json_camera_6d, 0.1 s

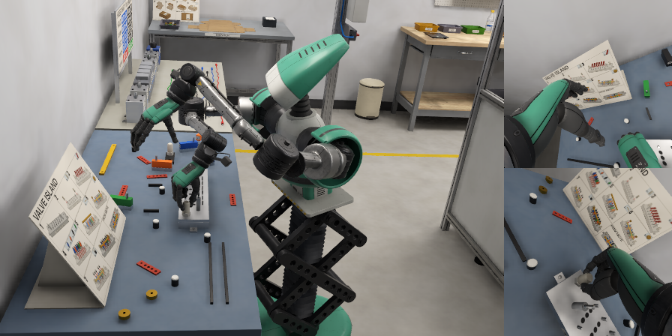R -207 117 1614, -7 90 43, -81 20 -55, 7, tips 12 31 124, 19 61 125, 6 45 69, -10 42 62, -22 41 56. L -278 -75 1476, -7 90 44, 91 -13 40, 96, tips 15 12 123, 21 -106 124, 4 -106 125, -13 -107 122, -28 -104 102. Base. Camera 897, 7 -90 -44
{"right": {"position": [-0.207, 0.117, 1.614], "rotation": [0.580, 0.382, -0.720, -0.812, 0.199, -0.549], "gripper": 0.007, "thumb": [0.012, 0.031, 0.124], "index": [0.019, 0.061, 0.125], "middle": [0.006, 0.045, 0.069], "ring": [-0.010, 0.042, 0.062], "little": [-0.022, 0.041, 0.056]}, "left": {"position": [-0.278, -0.075, 1.476], "rotation": [-0.420, -0.422, 0.803, 0.905, -0.130, 0.405], "gripper": 0.096, "thumb": [0.015, 0.012, 0.123], "index": [0.021, -0.106, 0.124], "middle": [0.004, -0.106, 0.125], "ring": [-0.013, -0.107, 0.122], "little": [-0.028, -0.104, 0.102]}, "base": [0.000, 0.000, 0.000]}

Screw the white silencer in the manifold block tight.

{"right": {"position": [-0.206, 0.117, 1.614], "rotation": [0.579, 0.383, -0.720, -0.812, 0.199, -0.548], "gripper": 0.000, "thumb": [0.020, 0.050, 0.117], "index": [0.019, 0.043, 0.118], "middle": [0.006, 0.045, 0.069], "ring": [-0.010, 0.042, 0.062], "little": [-0.022, 0.041, 0.056]}, "left": {"position": [-0.277, -0.076, 1.476], "rotation": [-0.420, -0.423, 0.803, 0.905, -0.129, 0.406], "gripper": 0.096, "thumb": [0.015, 0.012, 0.123], "index": [0.021, -0.106, 0.124], "middle": [0.004, -0.106, 0.125], "ring": [-0.013, -0.107, 0.122], "little": [-0.028, -0.104, 0.102]}, "base": [0.000, 0.000, 0.000]}
